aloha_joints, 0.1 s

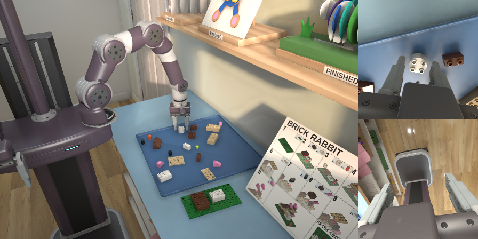R joints -18 1 12 121 0 46 18, 335 -97 260, 0 0 -100, 0 -100 0, 94. L joints 102 33 36 90 0 20 49, -17 556 32, 0 0 -100, 48 88 0, 45. Torso joints 679. Base. Camera 974 114 742, -78 34 -52, 43 90 -5
[1.780, 0.581, 0.631, 1.575, 0.008, 0.358, 0.855, 0.48, -0.317, 0.015, 0.214, 2.114, 0.001, 0.800, 0.317, 1.00, 0.679, 0.000, 0.000, 0.000]

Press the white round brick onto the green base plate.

[1.781, 0.601, 0.638, 1.564, 0.008, 0.340, 0.846, 0.48, -0.316, 0.015, 0.214, 2.114, 0.001, 0.799, 0.316, 1.00, 0.679, 0.000, 0.000, 0.000]
